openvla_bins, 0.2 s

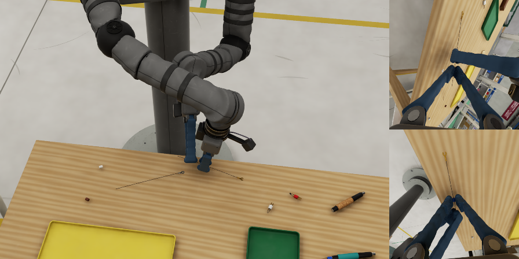R 28 95 1506, -17 60 78, -24 74 -62, 7. L -11 80 1506, 2 100 -4, 10 -4 -99, 0. Camera 1253, 0 -64 -77

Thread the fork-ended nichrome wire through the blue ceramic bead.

128 128 128 128 128 128 16 122 127 129 125 133 124 0
